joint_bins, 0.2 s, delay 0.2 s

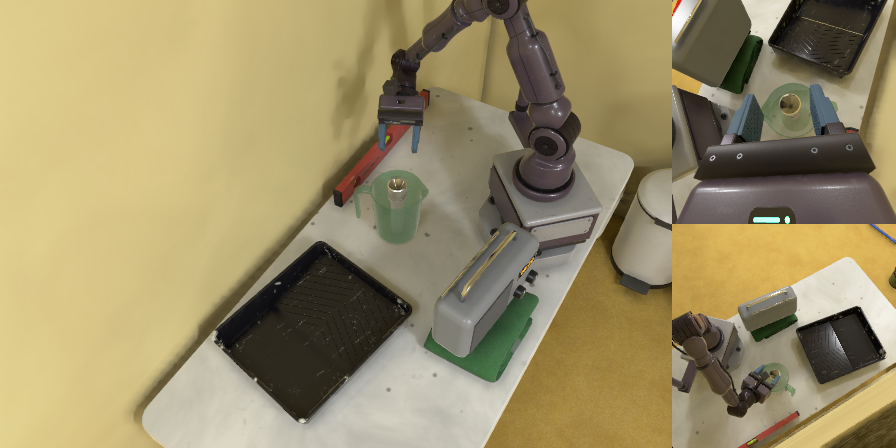R joints 45 22 -1 120 51 78 -146, 294 -100 1002, 28 79 -55, 94 -34 0, 58. Camera 522 831 1944, -5 -62 -78, -98 18 -8

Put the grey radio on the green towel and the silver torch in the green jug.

done
